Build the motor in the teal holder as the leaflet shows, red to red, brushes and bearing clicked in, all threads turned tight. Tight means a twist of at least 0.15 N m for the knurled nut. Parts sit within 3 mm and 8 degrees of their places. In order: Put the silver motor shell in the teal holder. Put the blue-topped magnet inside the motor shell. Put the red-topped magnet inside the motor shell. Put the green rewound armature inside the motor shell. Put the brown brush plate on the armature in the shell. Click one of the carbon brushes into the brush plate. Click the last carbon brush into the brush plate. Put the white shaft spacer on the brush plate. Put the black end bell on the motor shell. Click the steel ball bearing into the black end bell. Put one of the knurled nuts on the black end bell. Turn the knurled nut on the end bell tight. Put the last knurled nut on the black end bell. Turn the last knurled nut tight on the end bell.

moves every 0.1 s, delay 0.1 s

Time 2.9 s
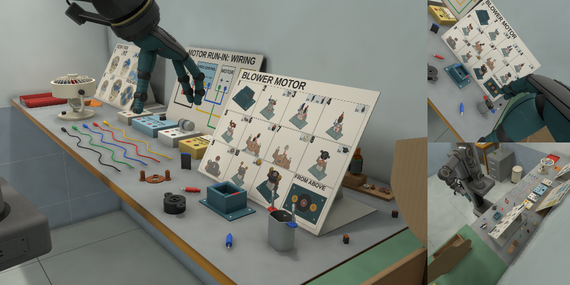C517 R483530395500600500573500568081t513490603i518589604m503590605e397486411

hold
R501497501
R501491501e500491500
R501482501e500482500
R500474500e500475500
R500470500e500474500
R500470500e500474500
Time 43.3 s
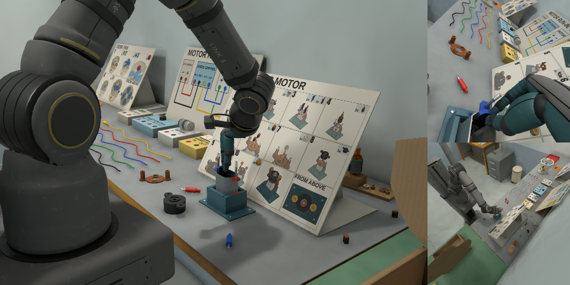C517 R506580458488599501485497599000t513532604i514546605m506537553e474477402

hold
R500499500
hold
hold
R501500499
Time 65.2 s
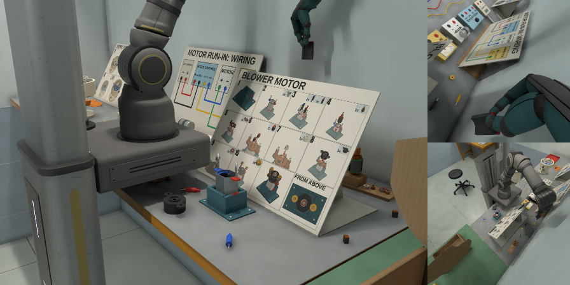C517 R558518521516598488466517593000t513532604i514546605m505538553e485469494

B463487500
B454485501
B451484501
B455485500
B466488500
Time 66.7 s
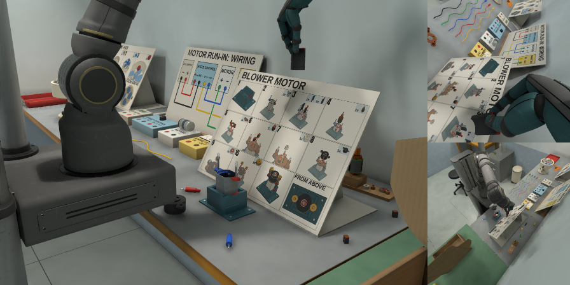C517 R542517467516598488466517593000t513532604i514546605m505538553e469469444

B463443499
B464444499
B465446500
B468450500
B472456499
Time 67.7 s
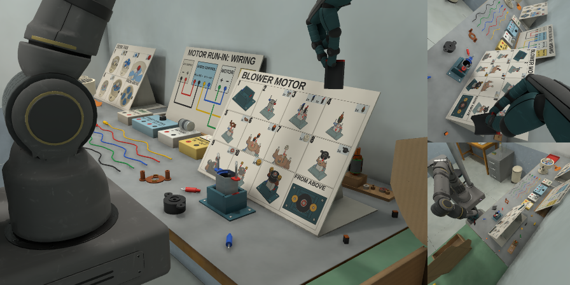C517 R545517412516598488467517593000t513532604i514546605m505538553e472469387

hold
hold
hold
R500500501500501500500
R499500509501508500500
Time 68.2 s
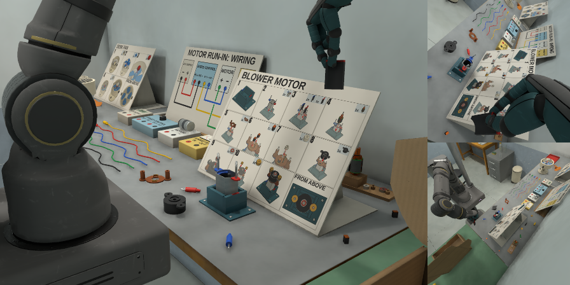C517 R546517413516598488467517593000t513532604i514546605m505538553e472469386

R497500517501515500500
R495499523502520500500t502505498i501493497
R494499526502522499500
R495499526502523499500
R495499525502523499500
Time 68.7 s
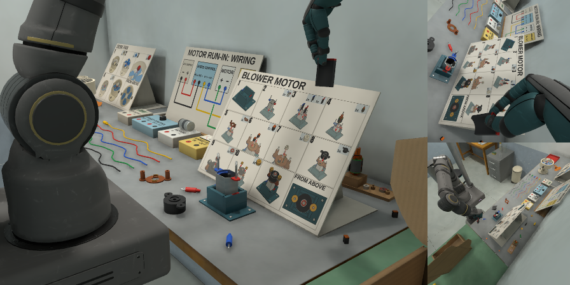C517 R544518421513598486490515598000t514531604i514545605m505538553e468467386

R495499524502523499500
R494499524502523499500
R494500524502524499500
R494500523502524498500
R494499522501523498500
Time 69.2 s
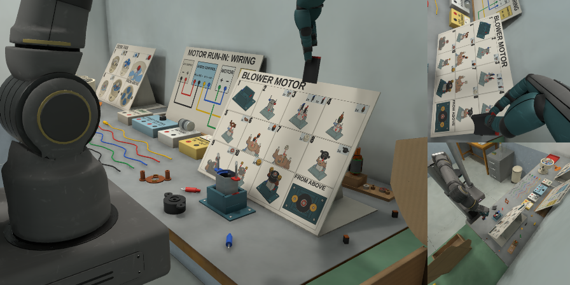C517 R541517431509598484525513596000t514531604i514545605m505538553e461465384

R493499522501523498500
R491499525501523498500
R489499528502523498500
R486499527502523498500
R485500524501524498500
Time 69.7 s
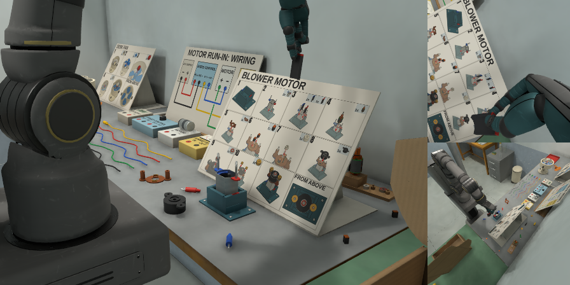C517 R537517442506598483557510582000t514531604i514545605m505538553e457464383

R483500520501524498500
R481500517501524498500
R479499515501523498500
R477499513500523498500
R475499511500524498500
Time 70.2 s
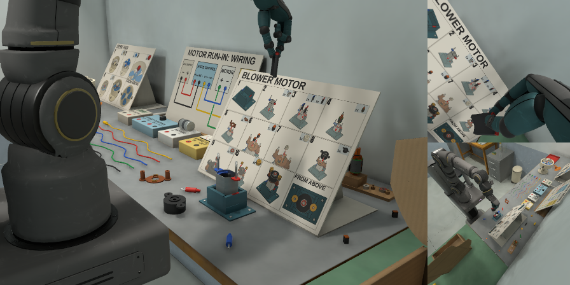C517 R529517450503598483582507557000t514531604i514545605m505538553e454464384

R474501509500524498500
R474507507500524498500t500507498i501494498
R476515505500524498500
R480526503500524498500
R484534501500524499500
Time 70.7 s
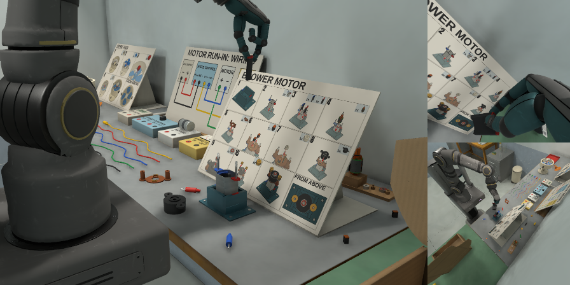C517 R517521453500598482597505525000t513532604i514545605m505538553e453464385

R488542499499523499500
R491547498499523499500
R493553497499523498500
R496558496499523498500
R497560496499523499500
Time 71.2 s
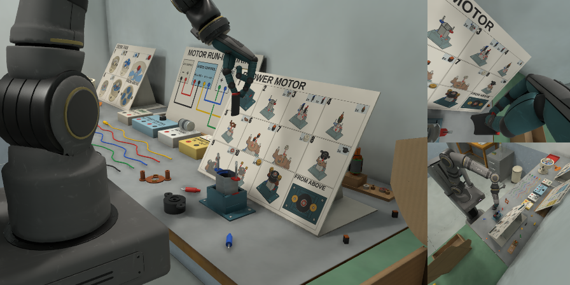C517 R512540453496598482599502490000t513532604i514545605m505538553e455466394

R498559496499521499500
R499553496499519499500
R499546496499516499500
R500536496499513499500
R500527497500509499500
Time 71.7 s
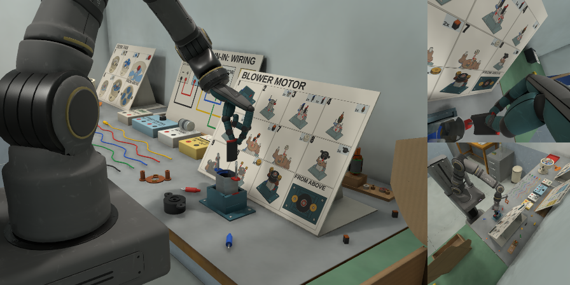C517 R511564452492598482592500461000t513532604i514545605m505538553e459473409

R500515498500505500500
hold
hold
hold
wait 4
R501499498
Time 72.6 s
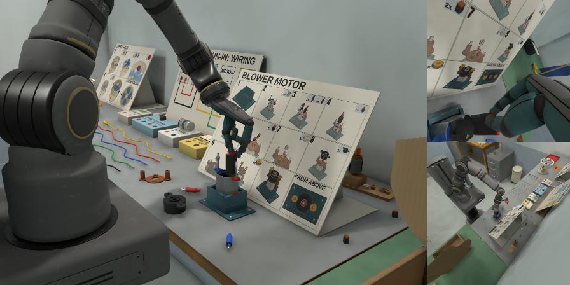C517 R511569451491598482590500456000t513532604i514545605m505538553e461476413

hold
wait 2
R500500500
hold
R500501502499499500500
R501502502
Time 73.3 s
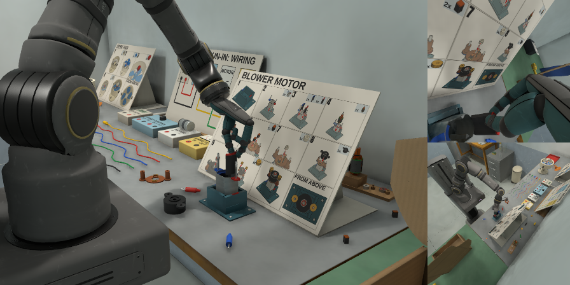C517 R511569451491598482590500456000t513532604i514545605m505538553e461476413

R501502503498498501500
R501502502498498501500
hold
hold
R500501500
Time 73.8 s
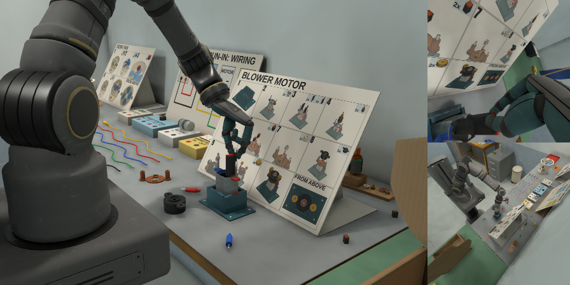C517 R511570452491597479591499458000t513532604i514545605m505538553e461477414

R500503500
R501504500
R501504499
R502504498
R501504498
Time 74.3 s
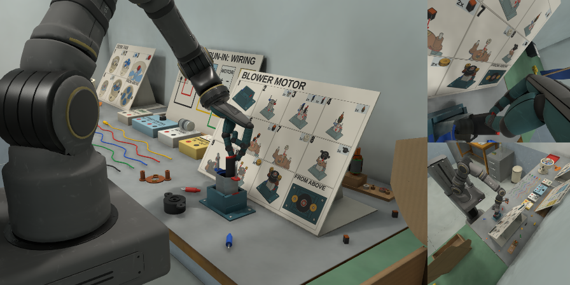C517 R511571452491597479591499458000t513532604i514545605m505538553e461477415

R501505499
R501506499
R501507499
R501507499
R500507500t501505499
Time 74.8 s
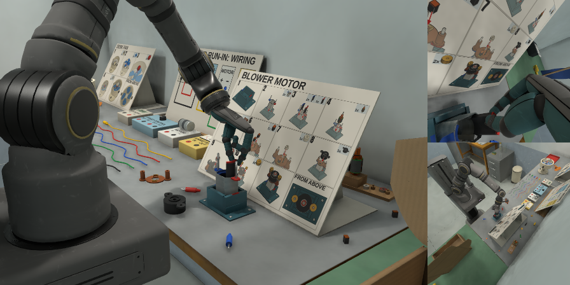C517 R511574452491597479591499458000t513532604i514545605m505538553e462478416

R500507500
R500506500
R501506499
R501506499
R501507499
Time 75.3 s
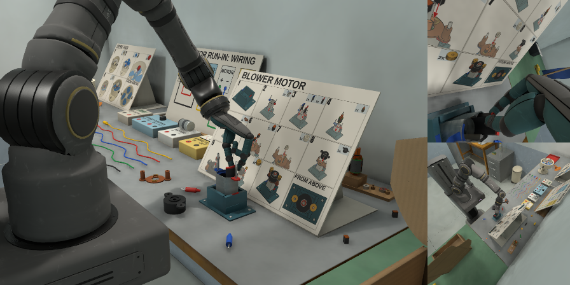C517 R511577452491597479591499458000t513532604i514545605m505538553e462480417

R501507499
R501507499
R501506500
R500505500
R500503500
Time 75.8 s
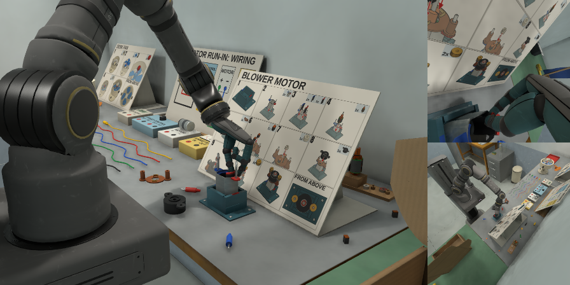C517 R511580452491597479591499458000t513532604i514545605m505538553e462481419

R500499500
R500499500
hold
hold
hold
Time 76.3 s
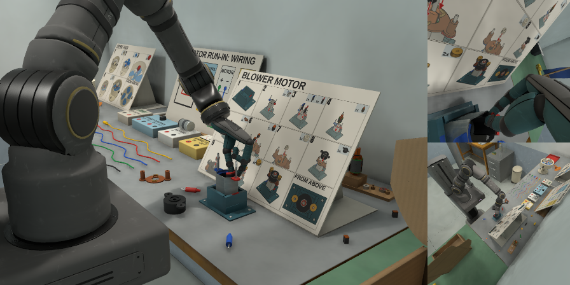C517 R511580452491597479591499458000t513532604i514545605m505538553e462481419

hold
Ri501495498
Rt500502499i500498499
Rt500499500i500501500
Ri500501500
Rt500498500i500502500
Rt500497500i500502500
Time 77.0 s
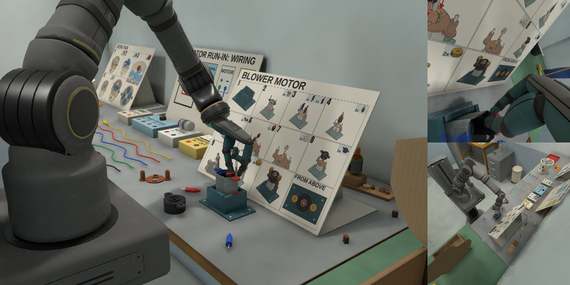C517 R511580452491597479591499458000t513530604i514547605m505538553e462481419

Rt500498500
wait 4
R500499499
hold
hold
R501499499
R501495499
R501491499i499501500m500500501
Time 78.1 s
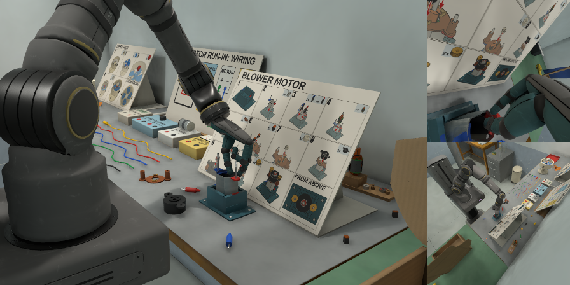C517 R511580452491597479591499458002t513528604i514549605m505538553e462481419

R501487499t500499500i499502500m500500503
R501485499m500499504
R501481500i500502500m500499506
R500476500
R500473500m500501503
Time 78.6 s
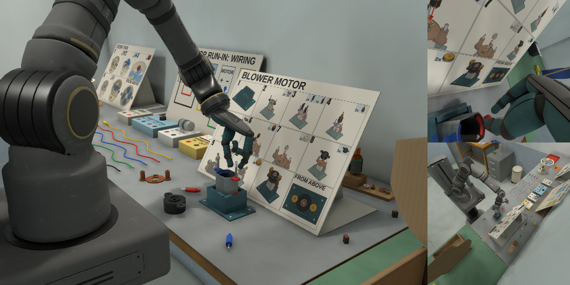C517 R511574452491597479591500458003t513528604i513551605m505537557e462479416

R500474499m500500502
R501482499m500500502
R501491499
Rm500500502
R501499500m500500501
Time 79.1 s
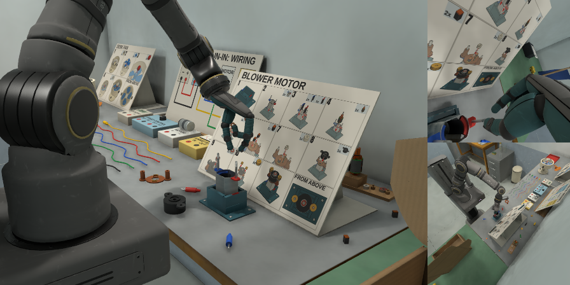C517 R511565451491597479591500458004t513528604i513552605m505537561e460475412

hold
R501498500500499500500t500496500i500503500
R501491500501493500500t500490500i500509500
R501483500502486499500
R501476500503481499500i499506500
R501473500504478499500
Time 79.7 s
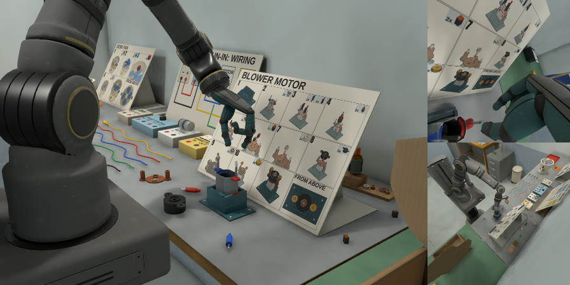C517 R511563452493598479593500465015t513520604i513558605m505537562e459473410

R502471501504477500500
R502471502503477500500
R503471503503478500500
R504472505503478500500
R505474506503477500500
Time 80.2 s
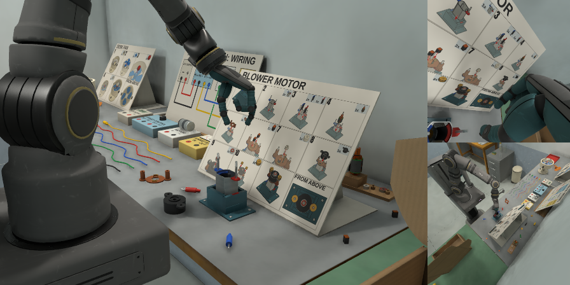C517 R512551453500599483600500497018t513518604i513560605m505537562e455467396

R505477506503477500500
R505479506503477501500
R505480507502477501500
R506481508502477501500
R506482509502477501500
